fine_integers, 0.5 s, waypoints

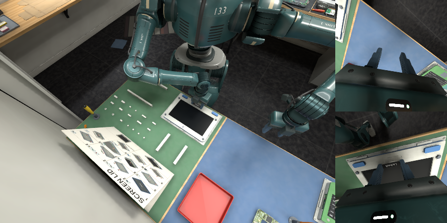R 250 67 43, 0 0 -100, 30 95 0, 47. L 366 400 173, 0 0 -100, -4 100 0, 50. Base. Camera 719 87 802, -43 -19 -88, -33 94 -4
25039,6670,4264,4830,31031,-14,4688,36607,39991,17252,-616,31377,34,5015,0,0,0

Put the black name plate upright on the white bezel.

24432,7660,3653,4858,31063,63,3771,36649,39989,17229,-618,31376,25,4916,49,15,-5
